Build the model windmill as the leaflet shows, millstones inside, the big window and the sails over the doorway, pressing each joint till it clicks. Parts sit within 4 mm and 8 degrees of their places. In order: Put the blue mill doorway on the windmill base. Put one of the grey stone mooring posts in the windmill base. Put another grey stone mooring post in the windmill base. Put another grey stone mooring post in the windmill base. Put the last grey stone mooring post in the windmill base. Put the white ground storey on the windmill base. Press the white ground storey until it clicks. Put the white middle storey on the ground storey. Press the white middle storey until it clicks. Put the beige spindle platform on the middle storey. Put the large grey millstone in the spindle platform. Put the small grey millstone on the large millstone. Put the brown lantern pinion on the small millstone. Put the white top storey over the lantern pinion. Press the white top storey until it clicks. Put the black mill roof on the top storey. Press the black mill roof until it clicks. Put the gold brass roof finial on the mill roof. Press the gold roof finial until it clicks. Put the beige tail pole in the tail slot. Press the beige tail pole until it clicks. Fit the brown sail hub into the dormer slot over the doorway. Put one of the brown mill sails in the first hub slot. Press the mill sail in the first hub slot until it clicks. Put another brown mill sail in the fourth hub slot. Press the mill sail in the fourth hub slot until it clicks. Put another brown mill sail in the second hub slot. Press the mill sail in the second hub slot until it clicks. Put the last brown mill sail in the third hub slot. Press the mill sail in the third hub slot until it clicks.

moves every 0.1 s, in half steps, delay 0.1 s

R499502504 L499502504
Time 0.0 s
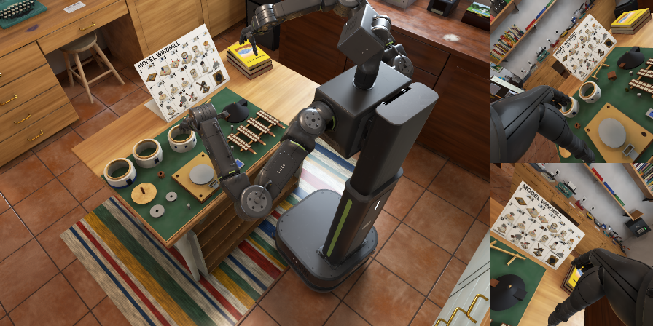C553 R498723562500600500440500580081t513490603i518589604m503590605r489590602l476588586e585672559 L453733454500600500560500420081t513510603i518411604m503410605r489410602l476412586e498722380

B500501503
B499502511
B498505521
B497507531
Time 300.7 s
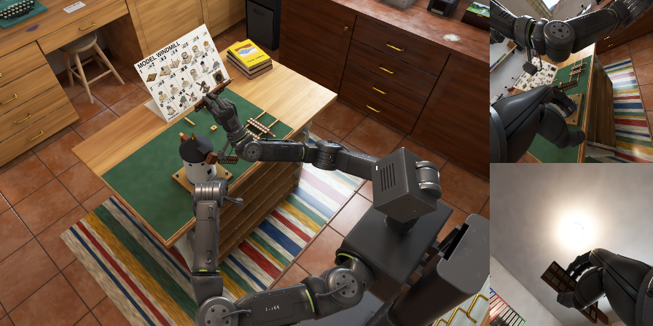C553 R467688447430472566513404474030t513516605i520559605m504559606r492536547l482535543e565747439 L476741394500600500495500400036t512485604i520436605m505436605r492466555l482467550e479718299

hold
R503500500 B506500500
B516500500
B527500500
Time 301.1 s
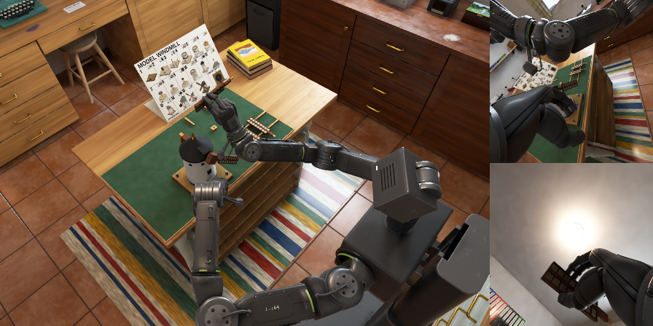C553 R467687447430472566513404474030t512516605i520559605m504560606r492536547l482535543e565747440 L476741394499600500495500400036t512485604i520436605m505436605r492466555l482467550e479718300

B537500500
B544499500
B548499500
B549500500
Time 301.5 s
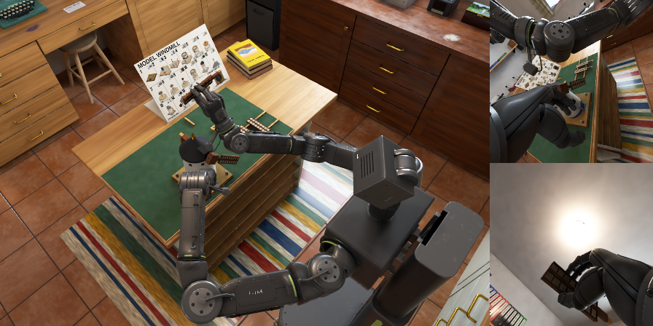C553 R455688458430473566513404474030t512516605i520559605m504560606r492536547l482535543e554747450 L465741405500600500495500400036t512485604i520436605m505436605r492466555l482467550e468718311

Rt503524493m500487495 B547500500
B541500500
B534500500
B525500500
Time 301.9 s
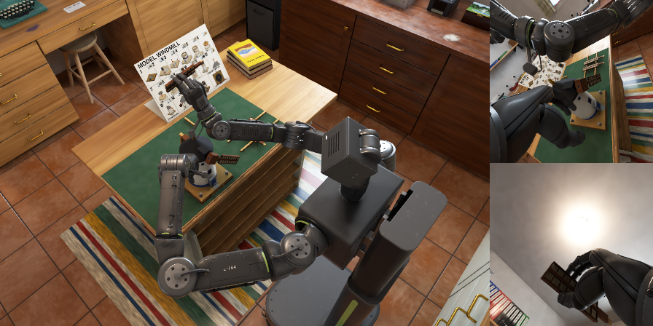C553 R440688472430473566513404474030t512516605i520559605m504559606r492536547l482535543e539747464 L450741419500600500495500400036t512485604i520436605m505436605r492466555l482467550e453718324

B513499500
hold
hold
hold
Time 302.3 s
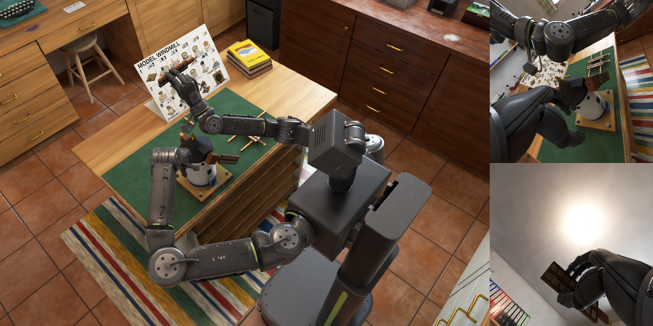C553 R436688477430473566513404474030t513516605i520559605m504559606r492536547l482535543e534747469 L445741424500600500495500400036t512485604i520436605m505436605r492466555l482467550e448718329

hold
hold
R503500502
hold
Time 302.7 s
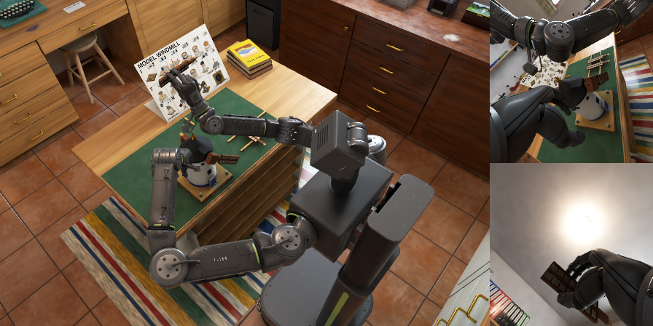C553 R436688476430473566513404474030t513516605i520559605m504559606r492536547l482535543e534747469 L445741423500600500495500400036t512485604i520436605m505436605r492466555l482467550e448718329

hold
hold
hold
R512518484501502493500
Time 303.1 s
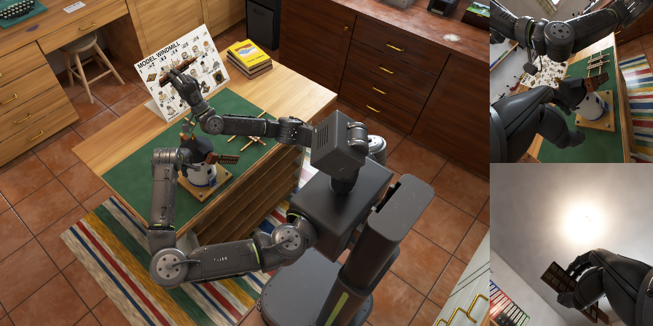C553 R436688476430472566513404474030t513516605i520559605m504559606r492536547l482535543e535747469 L446741423500600500495500400036t512485604i520436605m505436605r492466555l482467550e448718329

R522540466501504483500
R542560444500506474500
R559570429501506470500e539572506
R570574418504506470500
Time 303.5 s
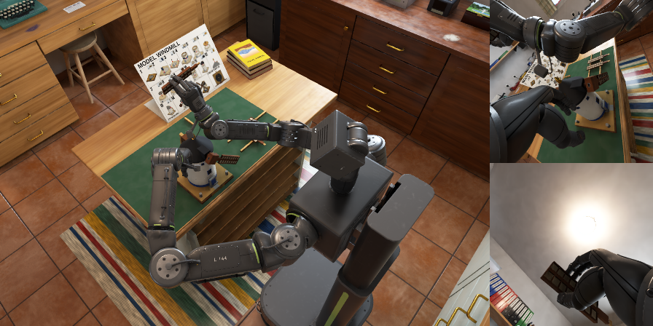C553 R439694471429478567505404474030t513516605i520559605m504559606r492536547l482535543e537753469 L445741423500600500495500400036t512485604i520436605m505436605r492466555l482467550e448718329

R577574413505504471500
R580576413504504473500
R580576413504504475500
R575580412503502477500
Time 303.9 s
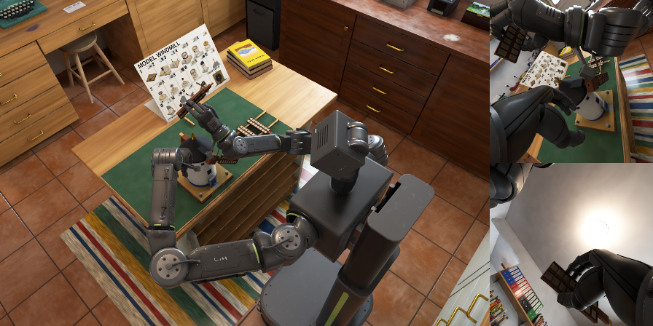C553 R449705459428488569489405472030t513516605i520559605m504559606r492536547l482535543e545766469 L446741423500600500495500400036t512485604i520436605m505436605r492466555l482467550e448718329

R571582414505502478500
R565588416506502479500
R559594417506502479500e530548472
R548602421506502479500
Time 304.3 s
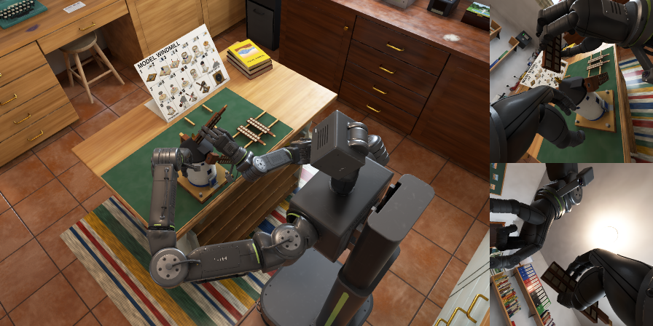C553 R463722442428498570474408470030t513516605i520559605m504559606r492536547l482535543e551776466 L446741423500600500495500400036t512485604i520436605m505436605r492466555l482467550e448718329

R537608422508502481500
R522614428509502482500
R510618433509500482500e534554445
R492622443511500483500e531548445
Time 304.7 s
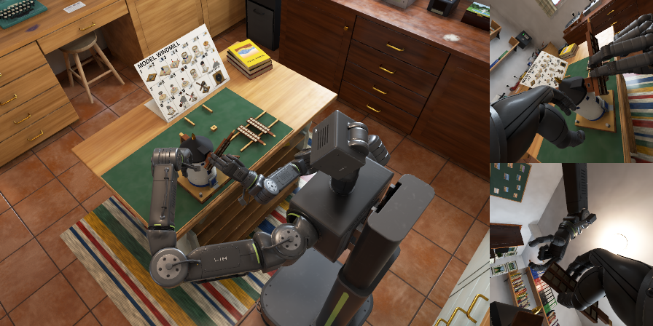C553 R469740428429503570463413466030t513516605i520559605m504559606r492536547l482535543e556784460 L446741423500600500495500400036t512485604i520436605m505436605r492466555l482467550e448718329

R477624451511498483500e520534452
R457622464513498487500e502514466
R442620477513498487500e486502473
R427608495517498488500e469490481
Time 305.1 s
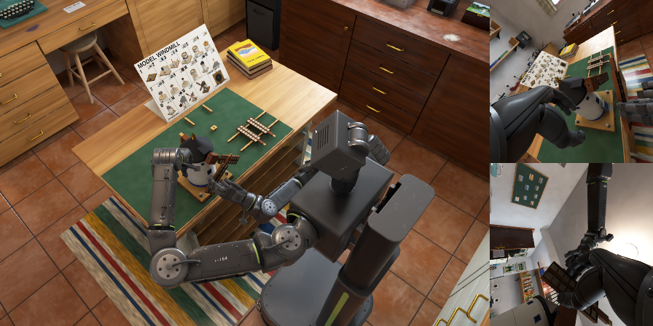C553 R466761419429505571455420461030t513516605i520559605m504559606r492536547l482535543e560791451 L446741423500600500495500400036t512485604i520436605m505436605r492466555l482467550e448718329

R417588511519498489500e455476492
R424556524516498492500e453468504
R438528533512498494500
R463508524508498496500
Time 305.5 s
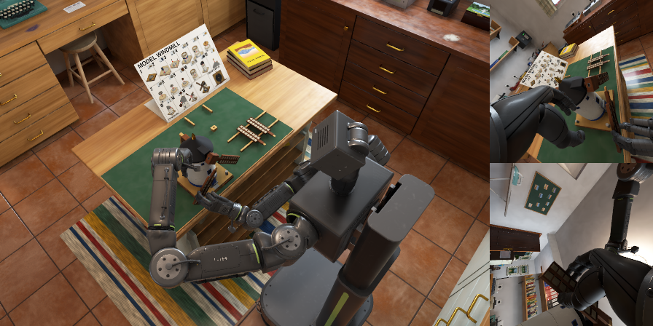C553 R452778420429501571451427452030t513516605i520559605m504559606r492536547l482535543e553788449 L445741423500600500495500400036t512485604i520436605m505436605r492466555l482467550e448718329

hold
hold
hold
hold
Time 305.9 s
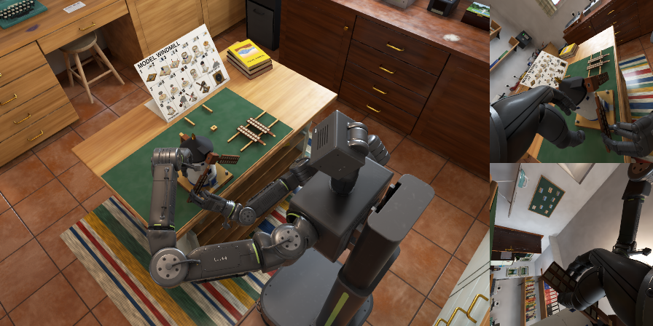C553 R447779423429500570450430449030t513516605i520559605m504559606r492536547l482535543e551785450 L446741423500600500495500400036t512485604i520436605m505436605r492466555l482467550e448718329

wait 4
R504496498t501525493i498487496
hold
hold
hold
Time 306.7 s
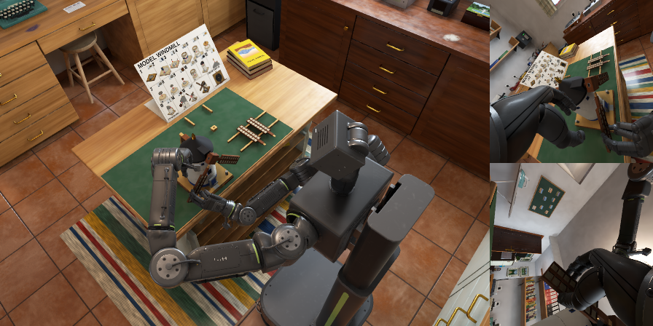C553 R447779423429500570450430449030t512516605i520559605m504559606r492536547l482535543e551785450 L446741423500600500495500400036t512485604i520436605m505436605r492466555l482467550e448718329

L504492521502498494500
L505486545507498488500
L509474576508496483500
L511466596509494482500
L511460608507494485500
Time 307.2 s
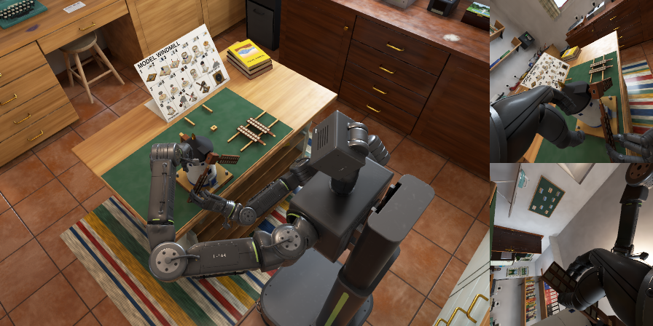C553 R447779423429500570450430449030t512516605i520559605m504559606r492536547l482535543e551785450 L446739430506600503496503400036t512485604i520436605m505436605r492466555l482467550e447717335

L511462614505494491500
L509474617500492503500e507470616
L507494610496492512500e515470606
L505522581492492519500
